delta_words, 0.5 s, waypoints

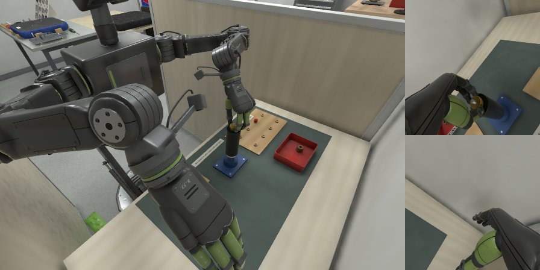R -2 334 131, 0 100 0, 77 0 -64, 96, tips 15 -12 123, 21 106 124, 4 106 125, -13 107 122, -28 104 102. L 99 438 520, 0 100 0, -48 0 88, 18, tips 22 -30 123, 24 -66 125, 5 -60 124, -10 -43 56, -22 -42 51. Base. Camera 645, -2 68 73, 100 3 0

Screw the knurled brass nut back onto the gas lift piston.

R right 0 L right 2 up 22 away 4 cw 1 open 15t495506500i499497500m501490501r500501503l500501503 B500500500
